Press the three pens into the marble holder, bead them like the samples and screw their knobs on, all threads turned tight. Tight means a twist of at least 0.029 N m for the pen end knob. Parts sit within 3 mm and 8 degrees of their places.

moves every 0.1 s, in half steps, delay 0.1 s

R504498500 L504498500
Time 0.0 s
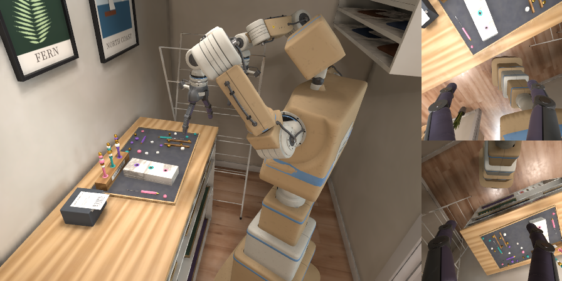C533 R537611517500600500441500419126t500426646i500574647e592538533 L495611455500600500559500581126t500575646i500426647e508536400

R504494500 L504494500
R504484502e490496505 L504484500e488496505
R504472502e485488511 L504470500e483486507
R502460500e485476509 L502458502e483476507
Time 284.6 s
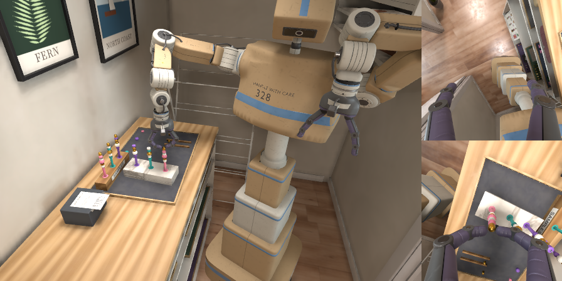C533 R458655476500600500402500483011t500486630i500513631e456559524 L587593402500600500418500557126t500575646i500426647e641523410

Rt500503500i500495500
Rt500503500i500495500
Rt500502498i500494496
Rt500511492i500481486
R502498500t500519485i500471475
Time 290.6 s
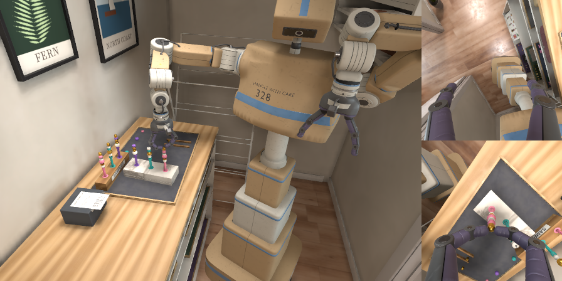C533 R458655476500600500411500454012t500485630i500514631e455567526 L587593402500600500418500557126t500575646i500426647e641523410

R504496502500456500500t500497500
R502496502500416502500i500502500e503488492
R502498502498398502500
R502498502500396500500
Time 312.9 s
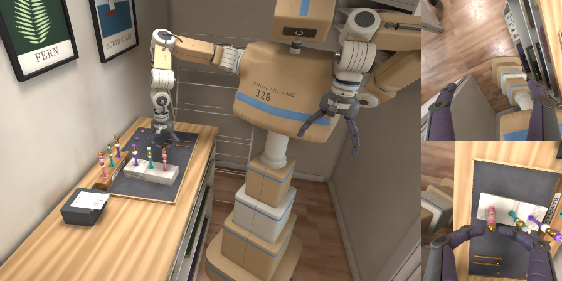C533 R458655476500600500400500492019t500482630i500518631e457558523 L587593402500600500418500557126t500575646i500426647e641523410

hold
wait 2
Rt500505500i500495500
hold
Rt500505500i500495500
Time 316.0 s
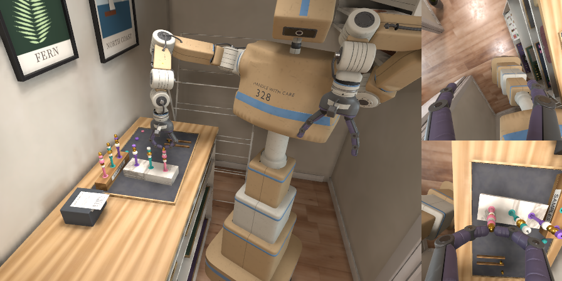C533 R458655476500600500405500531007t500488630i500511631e456560524 L587593401500600500418500557126t500575646i500426647e641523410

R502502502500612500500
R502504502500614500500e500508496
R502504502500612500500
R502502502500612500500
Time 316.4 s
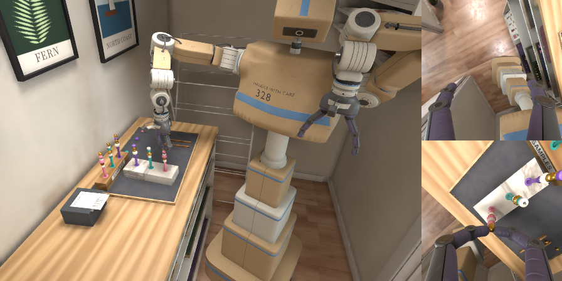C533 R458655476500600500459500591007t500488630i500511631e456562525 L588593402500600500418500557126t500575646i500426647e641523410

R502502502500612500500
R502504502500612500500
R502504502500612500500
R502502502502612500500e501508490
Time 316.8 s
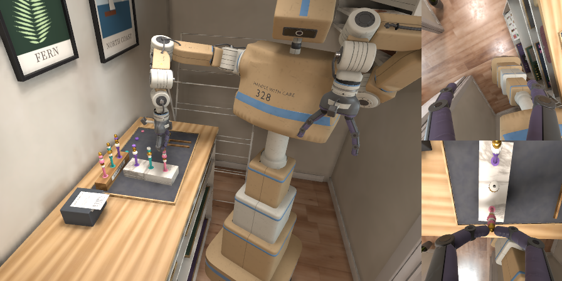C533 R458655476500600499540501592007t500488630i500511631e455566526 L587593402500600500418500557126t500575646i500426647e641523410

R502502502502612500500e503498488
R502502502500612500500
R502502502500614500500e500508496
R502502502500612500500e502498494
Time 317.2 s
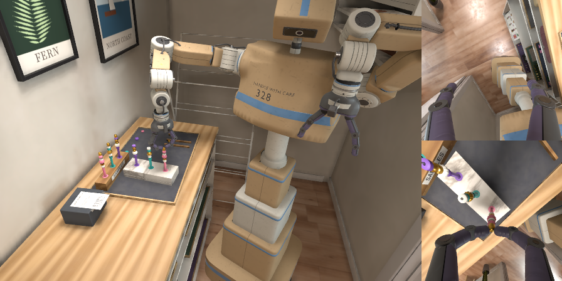C533 R458655476500600500595500531007t500488630i500511631e455566525 L587593401500600500418500557126t500575646i500426647e641523410

R502502502500610500500
R502502502500612500500e500508496
R502502502500612500500e502500494
R502502502500612500500e502498494
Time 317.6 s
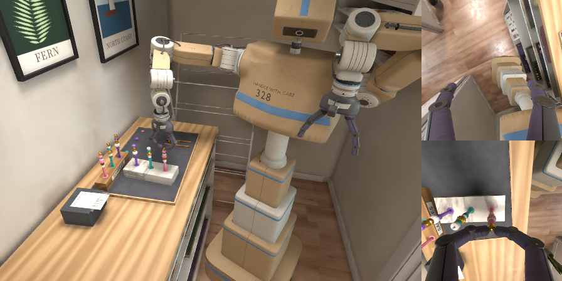C533 R458655476500600500587500451007t500488630i500511631e455565525 L587593401500600500418500557126t500575646i500426647e641523410

R502502504500588500500
R502502504500542500500
hold
hold
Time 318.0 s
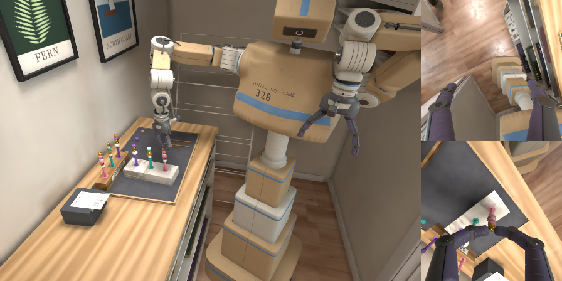C533 R458655476500600500561500421007t500488630i500511631e455566525 L587593401500600500418500557126t500575646i500426647e641523410

R502502502500538500500
R502502502500572500500e502500494
R502502502500552500500
R502502502500518500500
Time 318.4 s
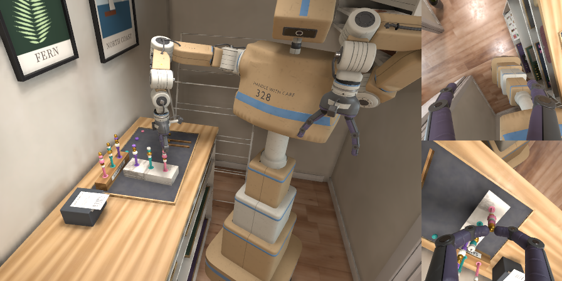C533 R458655476500600500532500405007t500488630i500511631e455565525 L587593402500600500418500557126t500575646i500426647e641523410

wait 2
R502500504t500513492i500480487
R502498504t500500501i500499500
R502496502t500498500i500502500
R502496502t500495499i500504500
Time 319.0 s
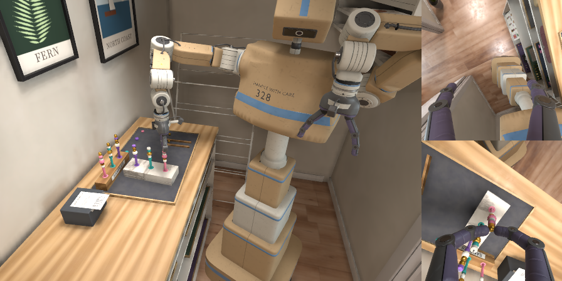C533 R458655476500600500530500405007t500487631i500511631e455565525 L587593401500600500418500557126t500575646i500426647e641523410

R502488502t500493499i500507500e502488498
R502478502t500495500e504482498
Rt500498501i500503500e504486496
hold
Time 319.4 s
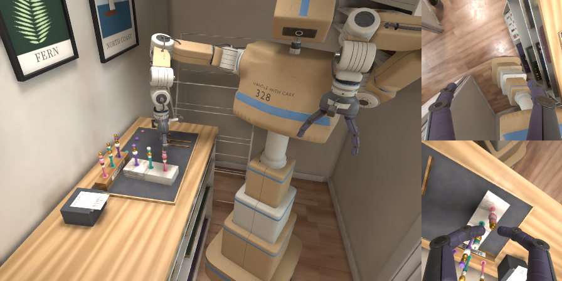C533 R458653476500600500530500405020t500481630i500517631e455562525 L587593402500600500418500557126t500575646i500426647e641523410

R502496500t500501500
hold
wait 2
R504498500t500505500i500494500
hold
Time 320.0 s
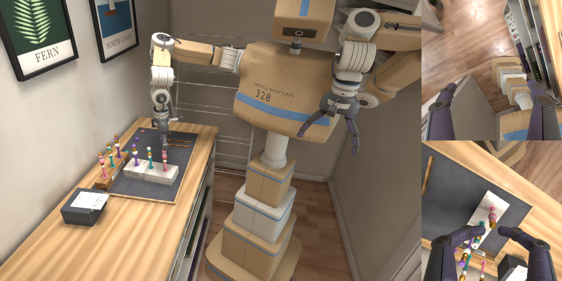C533 R458653476500600500530500405019t500482630i500517631e455562525 L587593402500600500418500557126t500575646i500426647e641523410

R504498500t500504500i500494500
Rt500503500i500494499
R504500502t500503500i500494499
R502502502t500503500i500495500
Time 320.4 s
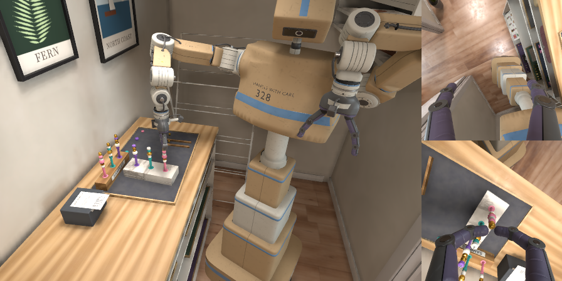C533 R458653476500600500530500405005t500488630i500510631e455562525 L587593402500600500418500557126t500575646i500426647e641523410

R502504502t500504500i500495500
R502506502t500504500
R502510502t500504500
R502518504t500504500
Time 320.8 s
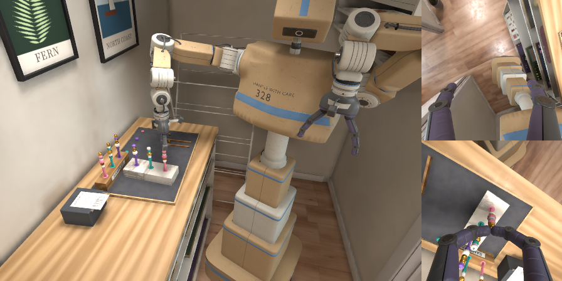C533 R458654476500600500530500405000t500491630i500505630e455563525 L587593402500600500418500557126t500575646i500426647e641523410

R500524504t500507495i500488493
R500528504t500515490i500476483
R500528504t500520485i500469474
R500520504t500519488i500471477
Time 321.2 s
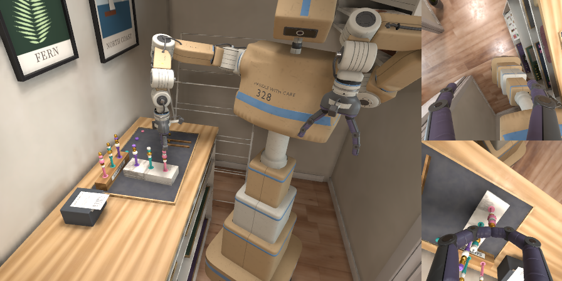C533 R459655476499600499530500405000t500493625i500504626e455564524 L588593402500600500418500557126t500575646i500426647e641523410

R500506506i500471478
R500490506
R500484504i500471476
R502480504t500519485i500471473
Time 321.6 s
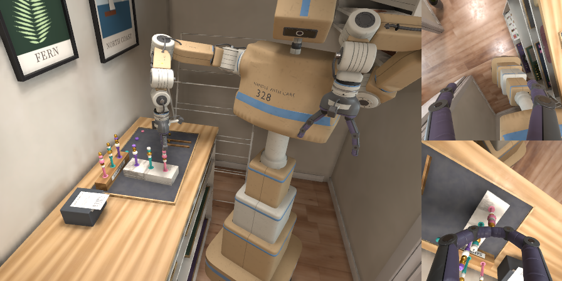C533 R458654476500600500530500405000t500494628i500504629e455563525 L587593401500600500418500557126t500575646i500426647e641523410

R504484504t500520484i500470472
hold
hold
hold
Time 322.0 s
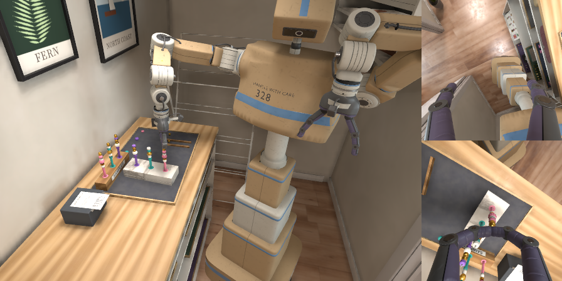C533 R458652476500600500530500405000t500494628i500504629e455562525 L588593402500600500418500557126t500575646i500426647e642523410

R502484502
R502470502t500515487i500476478e504480500
R504466502t500501496i500494492e508470497
R504468502t500487501i500513501e508474497
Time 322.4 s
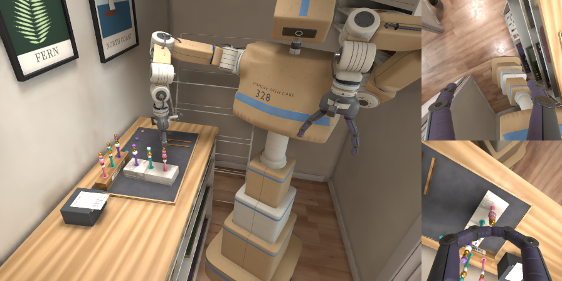C533 R458648476500600500530500405000t500493628i500503629e456558526 L587593402500600500418500557126t500575646i500426647e641523410

R502480500t500484502i500519502
R502490500i500518504
Rt500494501i500510502
R502498502
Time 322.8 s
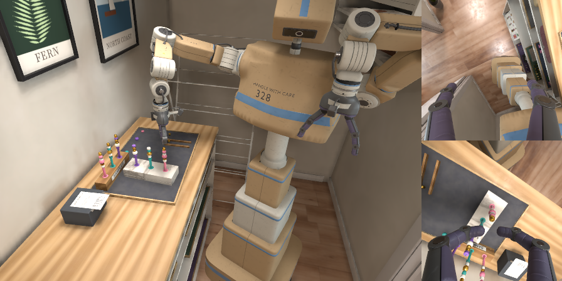C533 R458645476500600500530500405025t500478630i500520630e457557526 L587593402500600500418500557126t500575646i500426647e641523410

Rt500501500i500501500 L504496502
R504488502i500499500e494512498 L504488502e496490498
R504470500i500499500e490516501 L502472502e496474498
R502456502e492504499 L502458502e496460500
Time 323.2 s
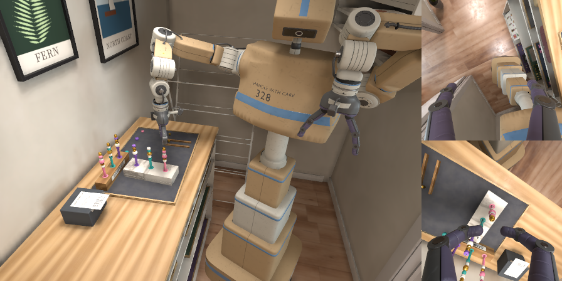C533 R458643476500600500530500405026t500478630i500521631e455558527 L588591401500600500418500557126t500575646i500426647e641520410

R500450504e496478498 L502450502e494456502
R502448502t500501500i500499500e500462496 L502448502e494456502
R504452500e502458494 L504452502e494458500
R504462500e502462494 L504462502e496462498
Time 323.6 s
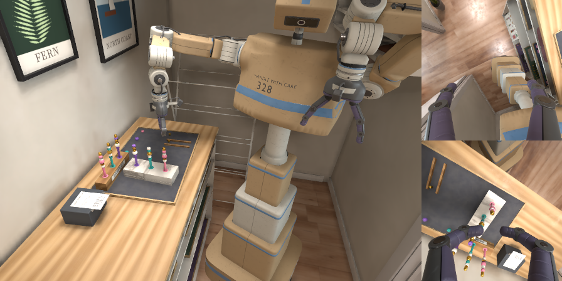C533 R458633476500600500530500405025t500479630i500520631e455552527 L587580402500600500418500557126t500575646i500426647e641510411

R502472502e500468496 L502474502e497468492
hold
hold
hold
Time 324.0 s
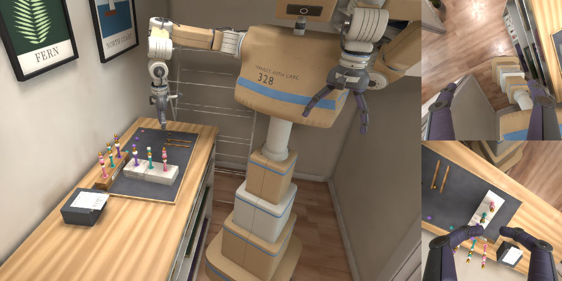C533 R458629476500600500530500405024t500479630i500520631e455548527 L587576402500600500418500557126t500575646i500426647e641506410

hold
hold
R503508516500494500500e499500508 L504498502
R501524536500484500500e496500526
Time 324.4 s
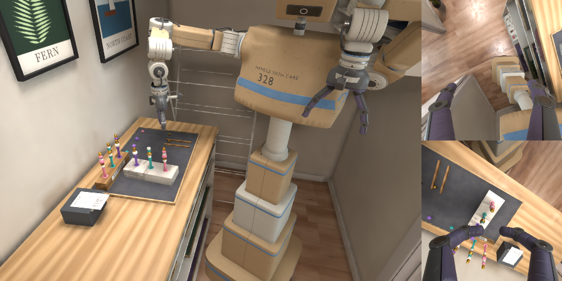C533 R458629476500600500531500405024t500479630i500520631e455548527 L587576402500600500418500557126t500575646i500426647e641506410

R497544566500472500500e494496553
R493562591500462500500e492512575
R494572603498456500500e495534585
R495576609500454500500
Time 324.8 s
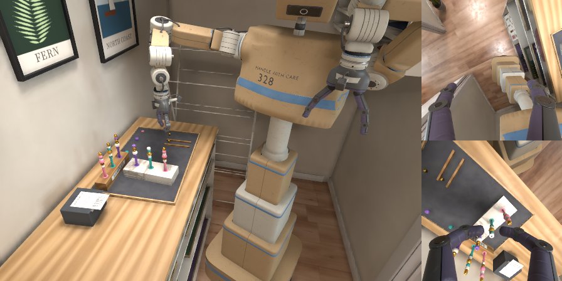C533 R456643495500600500556500417024t500479630i500520631e453551544 L587576402500600500418500557126t500575646i500426647e642506410

R495578611500452500500
R495576609500452500500e515550591
R495574609500452500500e525548588 Le494502502
R492574607500452500500
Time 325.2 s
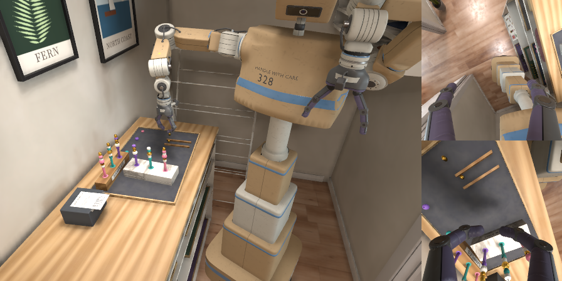C533 R455661519501600500581499442024t500479630i500520631e457562564 L587576402500600500418500557126t500575646i500426647e641507410

R493578611500450502500
R493578609500452502500
R494572599498456502500
R496566583498464502500
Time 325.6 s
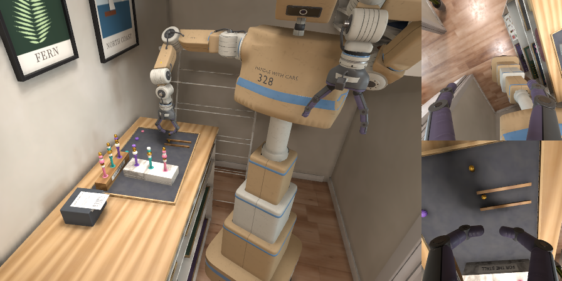C533 R452678542501600500596499474024t500479630i500520631e463566576 L587576402500600500418500557126t500575646i500426647e641507410

R498546552500476502500
R500526524500488500500
R503512508
hold
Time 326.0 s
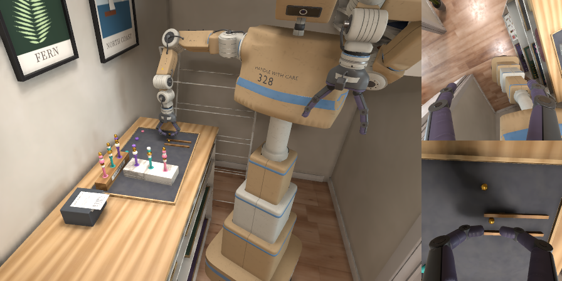C533 R452686550501600500599499485024t500479630i500520631e462567575 L587576401500600500418500557126t500575646i500426647e641507410

R504496502500500502500
hold
R502496500
hold
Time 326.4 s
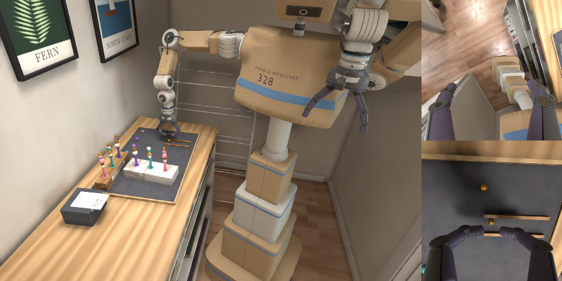C533 R452686550500600500599500485024t500479630i500520631e462567575 L587576402500600500418500557126t500575646i500426647e641507410

hold
R502496498
hold
R504496498
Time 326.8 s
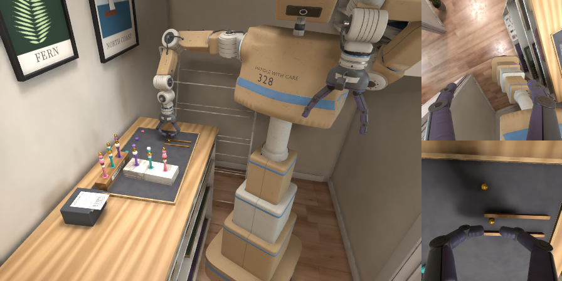C533 R452686549500600500599500485024t500479630i500520631e462567575 L587576402500600500418500557126t500575646i500426647e641507410

hold
hold
hold
R502506502
R502516502
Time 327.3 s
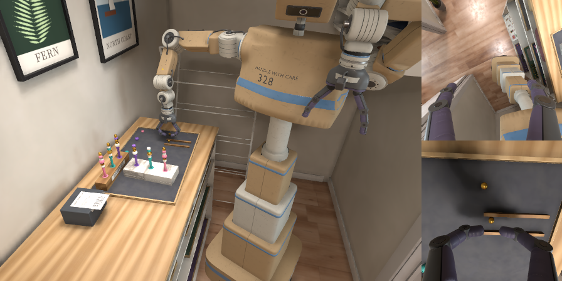C533 R452686549500600500599500485024t500479630i500520631e462567574 L587576402500600500418500557126t500575646i500426647e641507410

R502522500
R502524500
R502520500e497518486
R502512500
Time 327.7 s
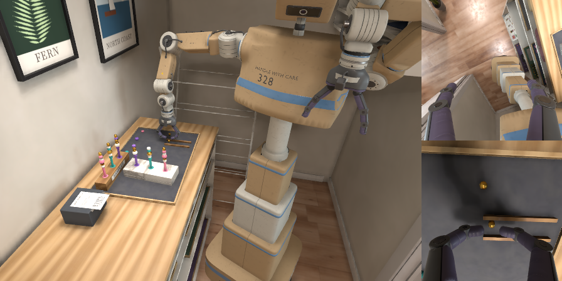C533 R452692549500600500599500485024t500479630i500520631e460571570 L587576402500600500418500557126t500575646i500426647e641507410

R502504504
R502498500
hold
hold
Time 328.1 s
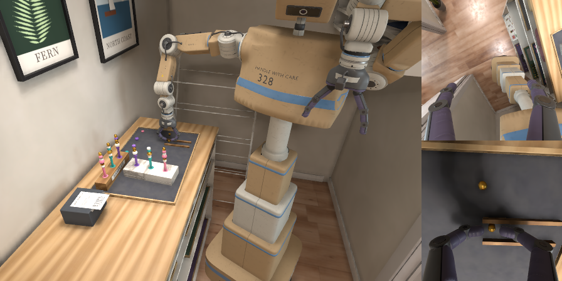C533 R452693549500600500599500485024t500479630i500520631e460571569 L587576402500600500418500557126t500575646i500426647e641507410

R502498500t500504500i500495500
hold
Rt500504500i500495500
Rt500503500i500495500
Rt500503500i500495500
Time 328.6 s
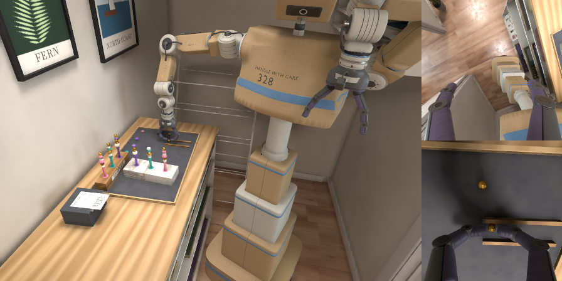C533 R452694549500600500599500485015t500484630i500515631e460571569 L587576402500600500418500557126t500575646i500426647e641507410

Rt500503500i500495500
Rt500503500i500495500
Rt500504500i500495500
Rt500499500i500499499
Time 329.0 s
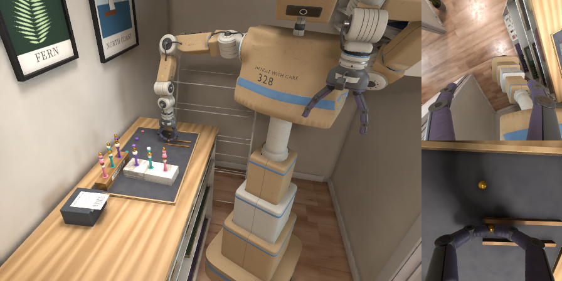C533 R452693549500600500599500485007t500486630i500510631e460571569 L587576402500600500418500557126t500575646i500426647e641507410

Rt500501498i500496497
R502496502
R502488500t500504498i500496498
R502478498500496500500
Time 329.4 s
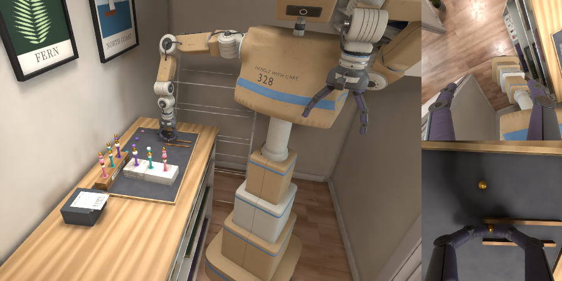C533 R452693549500600500599500485007t500486630i500510630e460571570 L587576402500600500418500557126t500575646i500426647e641507410

R501466490500484500500
R500458476500468500500t500503499i500495498
R497460458500446500500
R493464442500428500500
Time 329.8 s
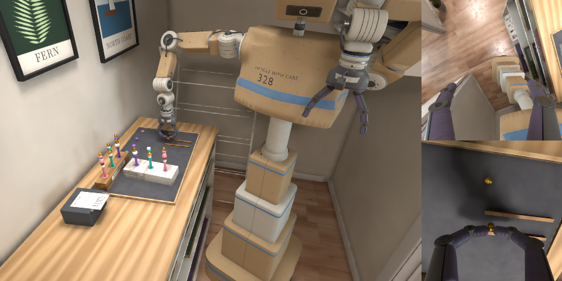C533 R451687547500600500600500498007t500486630i500510631e461568573 L587576402500600500418500557126t500575646i500426647e641507410

R493466434500420500500
R493466434500416500500
R493466436500414500500
R493462436500414500500
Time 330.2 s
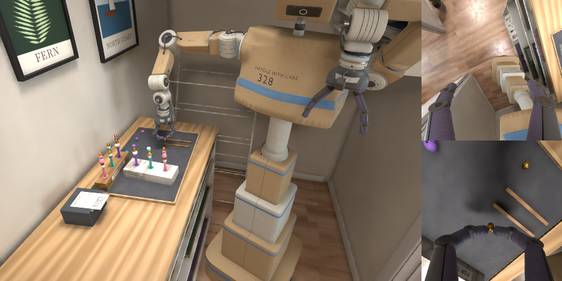C533 R449679531500600500580500561007t500486630i500510631e458568566 L587576401500600500418500557126t500575646i500426647e641507410

R493460436500414500500
R495460438500414500500
R493458438500414500500
R493458438500416502500
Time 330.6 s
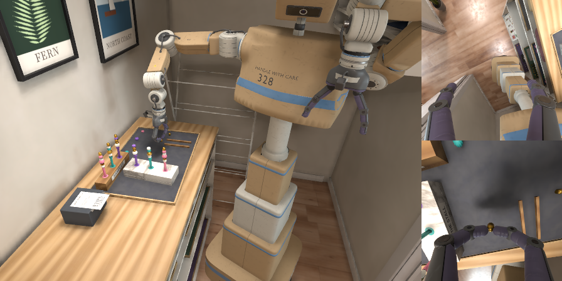C533 R447671517501600500526500597007t500486630i500510631e455566557 L587576402500600500418500557126t500575646i500426647e641507410

R495458436500414500500
R495458438500414500500
R493458438500414500500e491476440
R493458438500414500500
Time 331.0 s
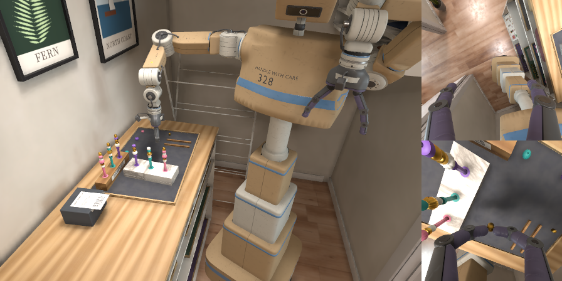C533 R445662503500600500462500592007t500486630i500510631e453562546 L587576402500600500418500557126t500575646i500426647e641507410

R493458438500416500500
R495460438500416500500
R495458438498414500500
R493462442498418502500
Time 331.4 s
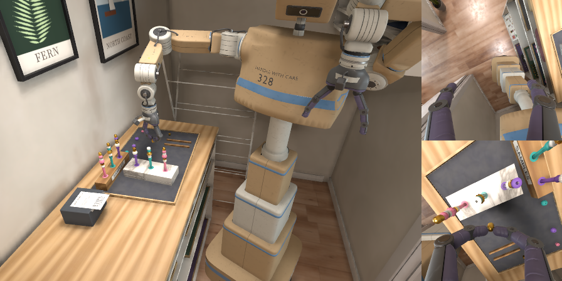C533 R443654489501600500413500550007t500486630i500510631e453557534 L587576402500600500418500557126t500575646i500426647e641506410

R496476454500434502500e508476447
R499490466500452500500e512466447
R499500482500474500500e511474459
R500504496500490500500e505492482
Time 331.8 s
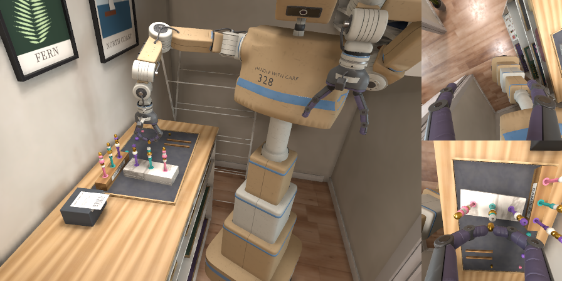C533 R441650480500600500400500508007t500486630i500510631e455551524 L587576401500600500418500557126t500575646i500426647e641506410

R502504502e501502492
hold
hold
hold
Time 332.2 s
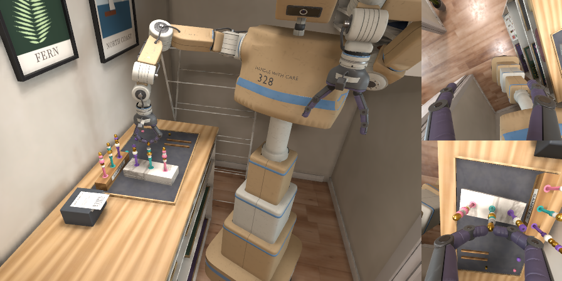C533 R441651480501600500400501506007t500486630i500510631e455551524 L587576402500600500418500557126t500575646i500426647e642506410

hold
hold
R504496502
R504496504
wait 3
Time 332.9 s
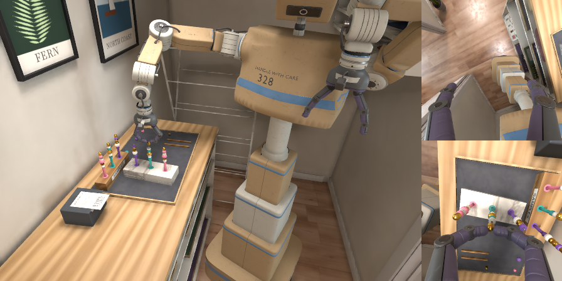C533 R441651480500600500400500506007t500486630i500510631e455551524 L587576402500600500418500557126t500575646i500426647e641506410

R502502502
R500506502
R500508502
R502506502
R502504502
